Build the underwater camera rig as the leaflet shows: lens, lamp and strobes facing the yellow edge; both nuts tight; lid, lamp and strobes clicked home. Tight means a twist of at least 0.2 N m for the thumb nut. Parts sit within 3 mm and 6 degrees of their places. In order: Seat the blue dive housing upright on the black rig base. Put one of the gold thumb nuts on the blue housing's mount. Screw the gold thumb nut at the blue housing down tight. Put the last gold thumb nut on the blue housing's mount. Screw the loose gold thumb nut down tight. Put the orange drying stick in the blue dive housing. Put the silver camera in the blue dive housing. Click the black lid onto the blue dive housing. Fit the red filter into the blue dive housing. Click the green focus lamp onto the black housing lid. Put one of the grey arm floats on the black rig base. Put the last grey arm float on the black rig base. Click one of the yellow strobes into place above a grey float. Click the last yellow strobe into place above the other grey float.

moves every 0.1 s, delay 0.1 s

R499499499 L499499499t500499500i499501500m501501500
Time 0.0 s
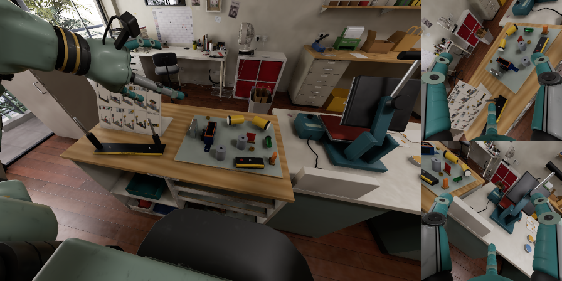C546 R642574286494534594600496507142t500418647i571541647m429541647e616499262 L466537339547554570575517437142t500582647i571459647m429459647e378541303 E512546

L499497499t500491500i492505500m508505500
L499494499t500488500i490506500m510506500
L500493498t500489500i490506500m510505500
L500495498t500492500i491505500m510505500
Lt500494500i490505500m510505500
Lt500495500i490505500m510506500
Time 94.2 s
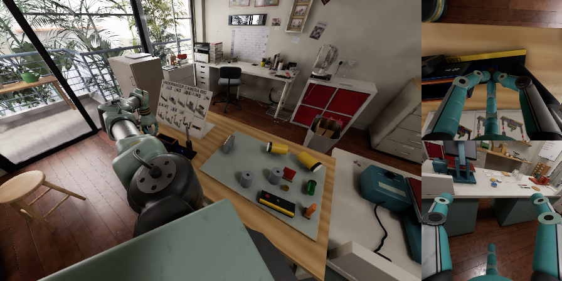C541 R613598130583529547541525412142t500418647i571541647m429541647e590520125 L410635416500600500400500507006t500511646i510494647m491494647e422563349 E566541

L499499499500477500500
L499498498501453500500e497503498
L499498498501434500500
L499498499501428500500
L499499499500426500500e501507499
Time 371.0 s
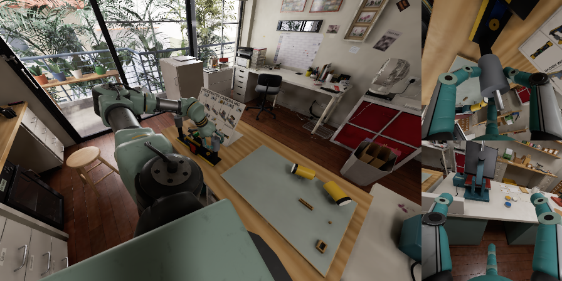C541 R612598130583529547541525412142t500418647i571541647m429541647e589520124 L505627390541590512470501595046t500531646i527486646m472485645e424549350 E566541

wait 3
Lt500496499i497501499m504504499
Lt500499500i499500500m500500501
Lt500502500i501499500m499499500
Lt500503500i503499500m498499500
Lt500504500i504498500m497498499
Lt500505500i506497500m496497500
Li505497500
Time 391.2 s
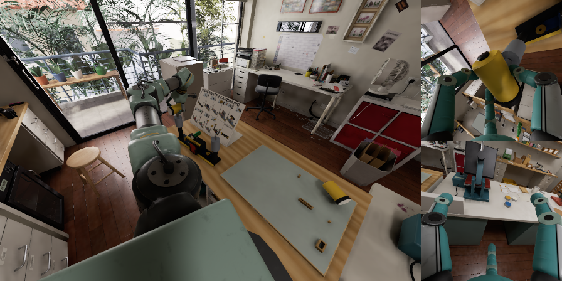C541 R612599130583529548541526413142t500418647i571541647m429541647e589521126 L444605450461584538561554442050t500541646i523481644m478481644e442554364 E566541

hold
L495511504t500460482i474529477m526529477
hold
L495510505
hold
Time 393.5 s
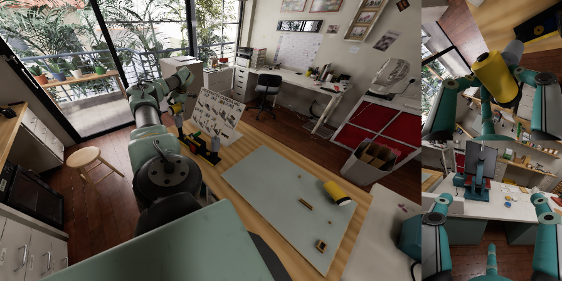C541 R612598130583529547541525412142t500418647i571541647m429541647e589521125 L444605449462585536561553441044t500542646i510478641m490478641e442553363 E566541

Lt500511500i522495504m478495504
Lt500514501i525496505m475496505
Lt500511501i523497504m477497504
Lt500501501i514500502m486500502
Lt500495500i508501501m492501501
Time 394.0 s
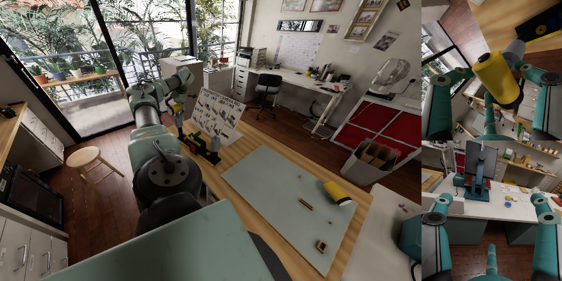C541 R612598130583529547541525412142t500418647i571541647m429541647e590521124 L444606449461584537561554442078t500556646i534474645m466474646e442553362 E566541

L502494497t500493501
L506484493t500495500
L511473488
L515463483i501500500
L522462478500502499500t500504500i505498500m496498500
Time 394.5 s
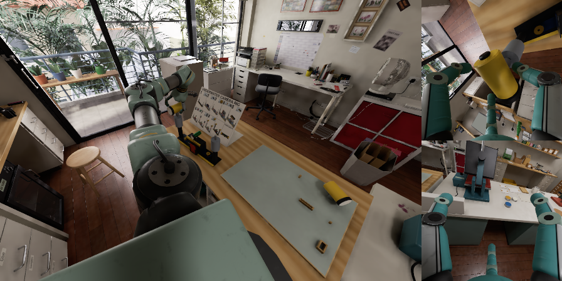C541 R612598130583529547541525412142t500418647i571541647m429541647e590521124 L446602448461584537561554442081t500549647i541475646m458475647e441553362 E566541

L532469474499507498500e491486494
L544482470498512497500e490481492
L552496468498516496500e491483494
L557505467498519495500e493490495
L559510468498520494500
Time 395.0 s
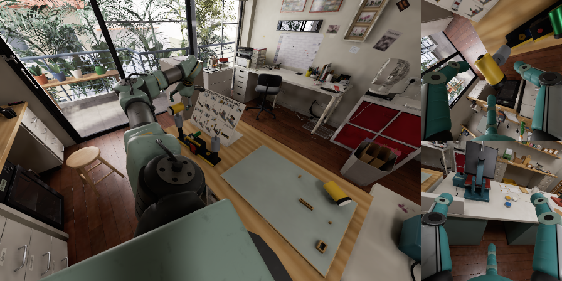C541 R612598130583529547541525412142t500418647i571541647m429541647e590521124 L460592438467586540555552435089t500553647i546473646m455473647e437547359 E566541

L559512468499521494500
L559513468500521495500
L559512467501522495500
L559511467502522495500
L559512467502522495500
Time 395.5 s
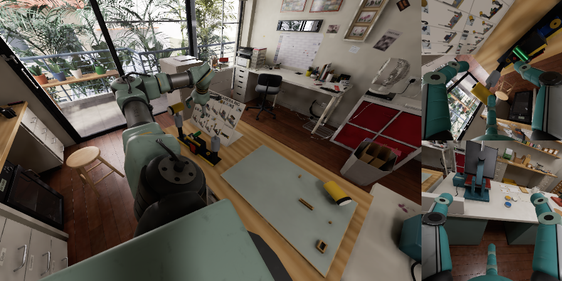C541 R612598130583529547541525412142t500418647i571541647m429541647e590520124 L485597426486587546537548421089t500553647i546473646m455473647e436547359 E566541

L559512468503521496500
L559512468504521496500
L560512468505521496500
L559512468506521496500
L559513468506521497500
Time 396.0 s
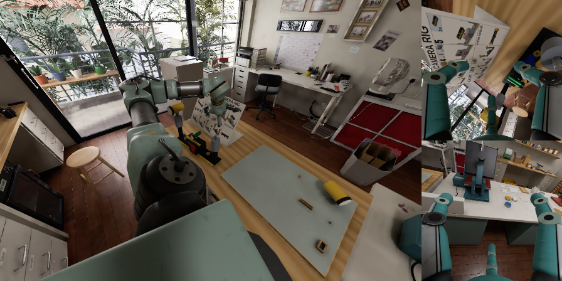C541 R612598130583529547541525412142t500418647i571541647m429541647e589520125 L510602413506585552515551415089t500553647i546473646m455473647e440549361 E566541

L559513468507521497500
L560513467508521498500
L560513466508520498500
L559513465507520499500
L558513464505520500500e543519512
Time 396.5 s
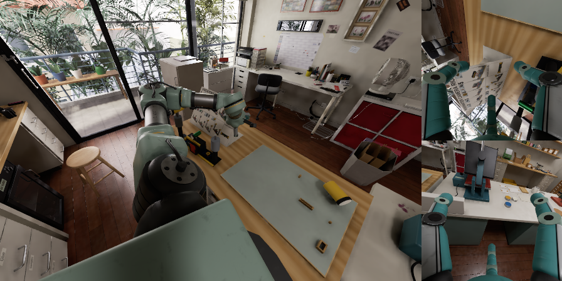C541 R612598130583529547541525412142t500418647i571541647m429541647e589520124 L536608401524579556492559420089t500553647i546473646m455473647e451555366 E566541

L558514463504520502500e548519510
L558514462503520503500e550517509
L557515461501519504500
L556515461500519504500
L556515460499519505500
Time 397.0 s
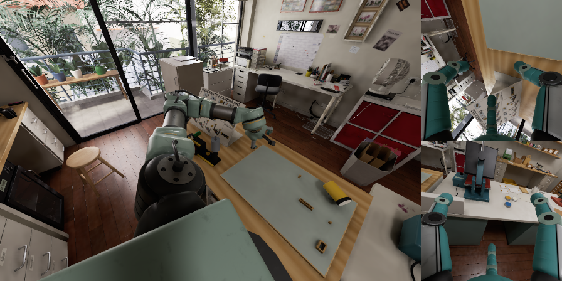C541 R612599130583529547541525412142t500418647i571541647m429541647e589521124 L560614386537577551469562428089t500553647i546473646m455473647e470563371 E566541

L555515460499520505500
L555515459499520505500
L555515460500520504500
L555515459500520503500
L555516459500520502500
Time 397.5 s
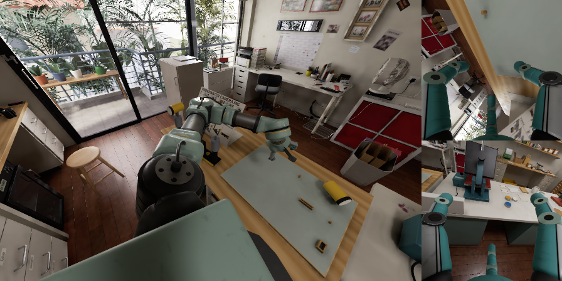C541 R612598130583529547541525412142t500418647i571541647m429541647e589520124 L583621369544581539446559439089t500553647i546473646m455473647e492569370 E566541

L555516459500520502500
L554516460500520502500
L554516460501521501500
L554515460501521500500
L555515460502521499500e549506476
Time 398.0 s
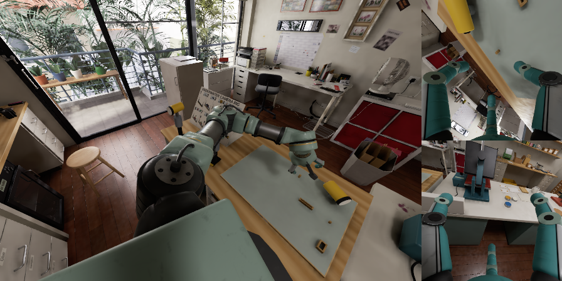C541 R612598130583529547541525412142t500418647i571541647m429541647e589520124 L607628353550582526429556457089t500553647i546473646m455473647e512575364 E566541

L553515461502520499500e550497475
L551514463502519499500e547495474
L544512468501516499500e541496475
L535509474501513498500e533499478
L524506482501509498500e523498484
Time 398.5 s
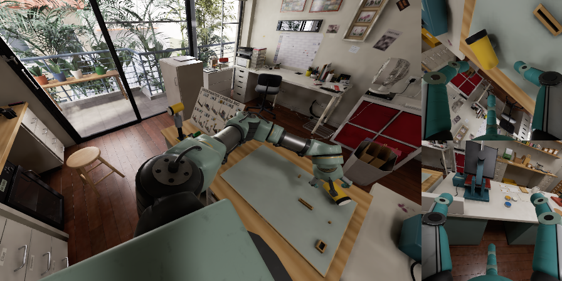C541 R612599130583529547541526412142t500418647i571541647m429541647e588521124 L629635337556582513421558480089t500553647i546473646m455473647e531575355 E566541

L513502490
hold
hold
hold
hold
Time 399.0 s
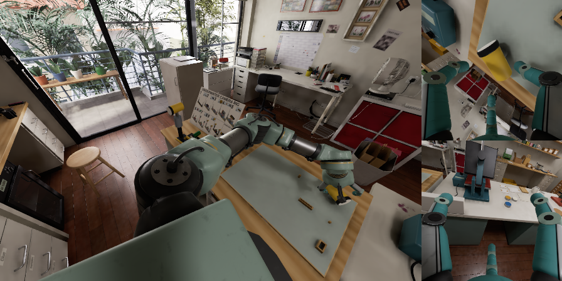C541 R612599130583529547541525412142t500418647i571541647m429541647e588520124 L635636332558581509420559487089t500553647i546473646m455473647e536574351 E566541

hold
hold
L498499501
L497500503
hold
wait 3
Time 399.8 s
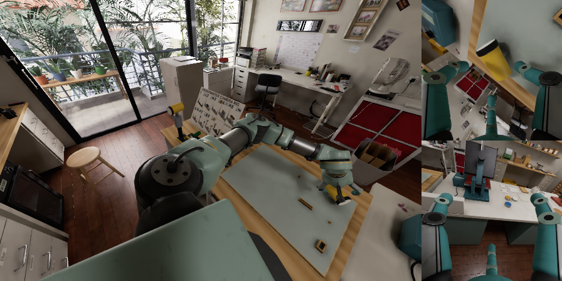C541 R612599130583529547541525412142t500418647i571541647m429541647e588520124 L635637333558581509420559487089t500553647i546473646m455473647e536575351 E566541

L504508501500501500500
L510518501e512507488
L515526502500501501500e518509482
L516527503e520510480
L515525502
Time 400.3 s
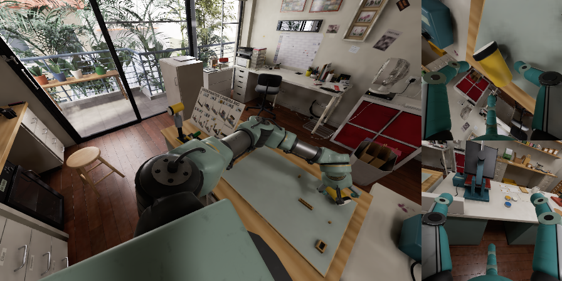C541 R612599130583529547541525412142t500418647i571541647m429541647e588521124 L639643333558581509420559487089t500553647i546473646m455473647e539576349 E566541

L513521502
L508513502
hold
Li500501500
hold
